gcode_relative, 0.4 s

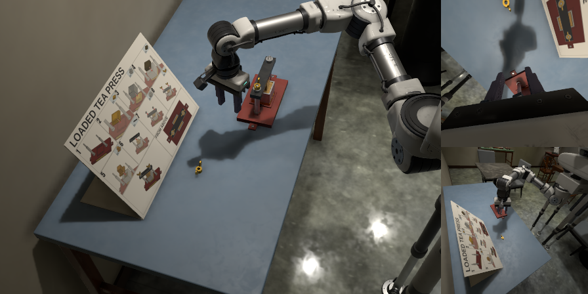R 732 4 153, -2 -1 -100, 99 -12 -2, 44. Base. Camera 236 787 1127, 35 -51 -78, -86 -51 -6

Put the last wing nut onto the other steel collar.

G91 G1 X19.1 Y97.9 Z-39.4 A0.3 B-0.2 C13.3 S43.9
